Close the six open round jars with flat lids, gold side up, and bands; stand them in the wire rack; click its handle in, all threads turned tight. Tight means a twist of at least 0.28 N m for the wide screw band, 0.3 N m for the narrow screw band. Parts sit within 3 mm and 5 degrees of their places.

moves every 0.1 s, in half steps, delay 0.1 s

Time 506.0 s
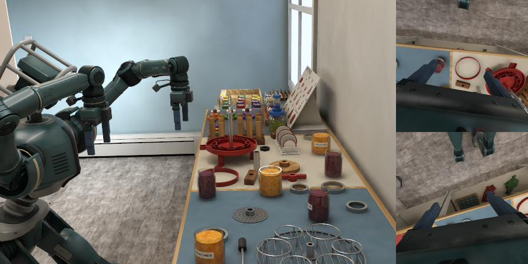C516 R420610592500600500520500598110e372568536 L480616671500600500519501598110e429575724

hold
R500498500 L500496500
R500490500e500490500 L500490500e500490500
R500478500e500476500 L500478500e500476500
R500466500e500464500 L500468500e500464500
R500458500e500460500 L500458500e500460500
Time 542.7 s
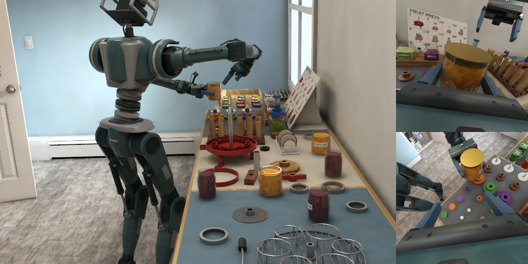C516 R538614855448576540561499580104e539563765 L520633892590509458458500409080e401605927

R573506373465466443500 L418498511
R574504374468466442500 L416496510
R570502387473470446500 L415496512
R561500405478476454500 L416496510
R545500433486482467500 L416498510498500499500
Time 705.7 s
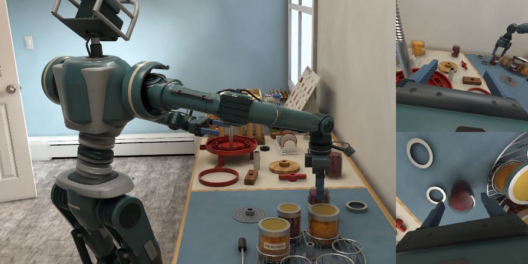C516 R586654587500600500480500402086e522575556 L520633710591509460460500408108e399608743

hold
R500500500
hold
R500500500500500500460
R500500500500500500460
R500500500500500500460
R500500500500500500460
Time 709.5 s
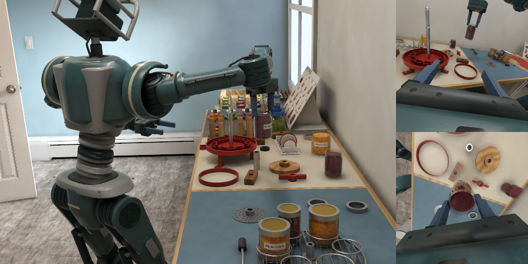C516 R553611667500600500587500549059e539558594 L464633719591509460460500408098e345599746

B520514504
B531521507
B540527509
B547531511
L499502502 B550533511
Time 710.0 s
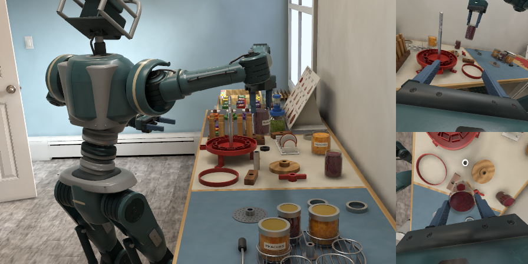C516 R554611685500600500586500550059e541558611 L464632735592509462462500408098e344599759

B551534512
B550534511
B546531511
B540527509
B531521507
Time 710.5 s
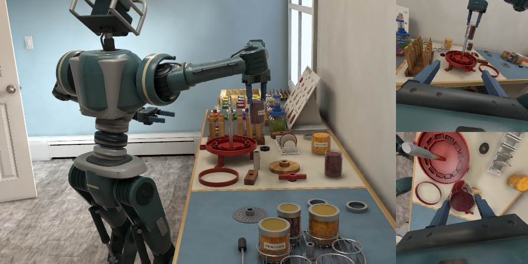C516 R554611723500600500584500554059e544558648 L462633769594509466466500406098e341599788

B521514505
B510507502
B506504501
B512506502
B524513505
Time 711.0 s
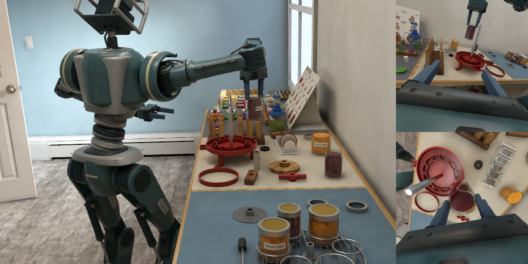C516 R554611737500600500583500555059e545558663 L461633782594509467467500406098e340599799

B537520508
B546525510
B552528511
B556530511
B557531511
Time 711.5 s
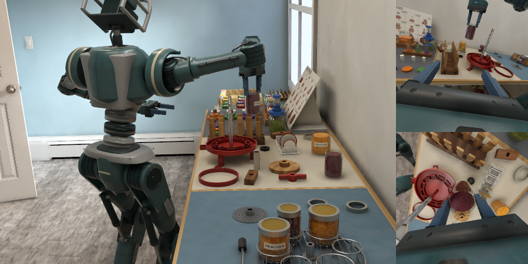C516 R555611763500600500582500558059e548558689 L460633805595509470470500405098e339599819

B554530511
B549527510
B541523509
B532517507
B521511505
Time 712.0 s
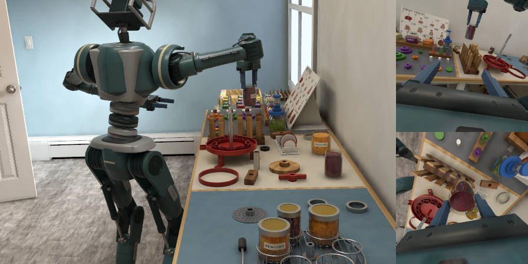C516 R555611800500600500579500561059e551558725 L459633838596509474474500404098e337599847

B509505502
hold
hold
hold
hold
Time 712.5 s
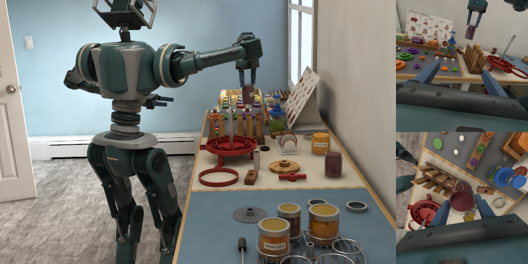C516 R554611807500600500579500561059e551558732 L458633844596509475474500403098e336599853

hold
hold
L513500498
R497498503 L528500499
R488502515 L551498499
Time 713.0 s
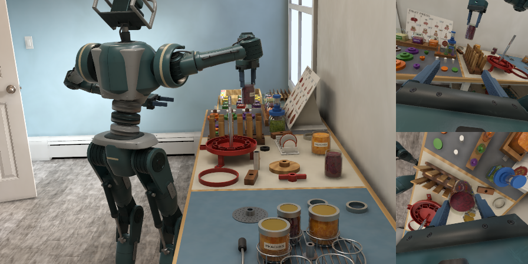C516 R554611807500600500579500561059e551558732 L459633844596509475475500403098e337600853

R475508529 L571500498
R455516554 L582500495
R437524575 L584500498
R428526585 L584498498
R426526584 L584500498
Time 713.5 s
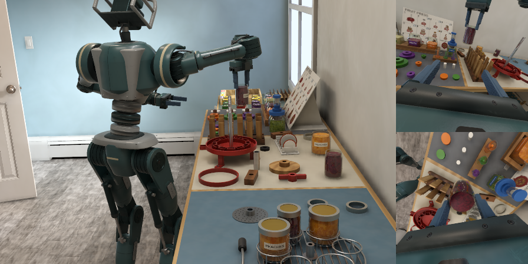C516 R546614818500600500579500561059e551557743 L478633844596508474474500403098e353606858

R430524573e477494583 L584500496
R432520561 L586500497
R435514545 L584498496
R440510532 L582498497502500501500
R441510522 L573500496
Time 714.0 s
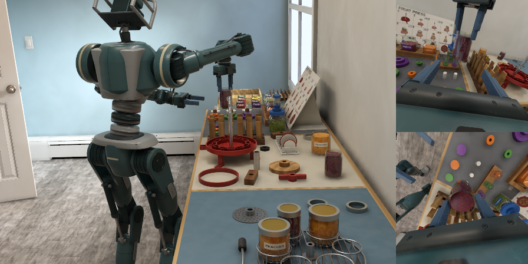C516 R527621836500600500579500561059e545557764 L501633843596508474474500403098e375610859

R441510517 L561500496
R443508516 L541500498
R453504513 L523498500e528492499
R466502507 L510500501
R480500503
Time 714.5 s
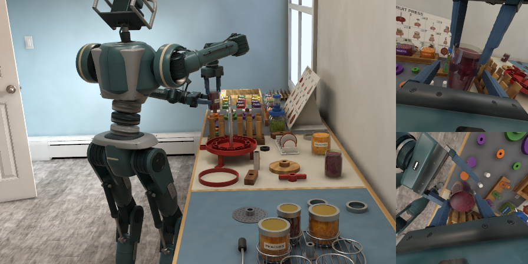C516 R512624841500600500579500561059e541557772 L515633842596509474474500403098e389609858

R490500503
hold
hold
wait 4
L501500498
hold
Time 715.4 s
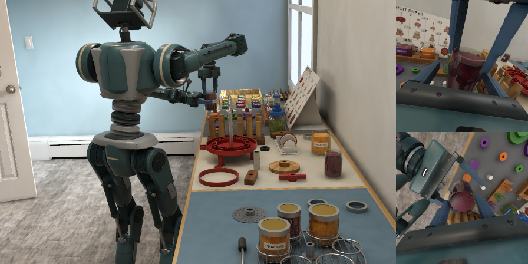C516 R510625842500600500579500561059e540557774 L515633842596509474474500403098e390609858

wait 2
L499500497
L498502495500500500460
L499502496500500500460
L500500500500500500460
L500498500500500500460
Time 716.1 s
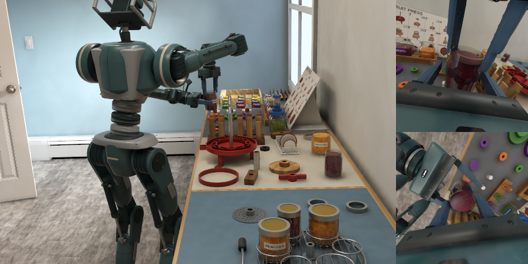C516 R510624842500600500579500561059e540557774 L515633842596509474474500403086e390609858

L500500500500500500460
L500500500500500500460
L500500500500500500490
L500500500500500500490
L500500500500500500490
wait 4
R499500497500500500517
hold
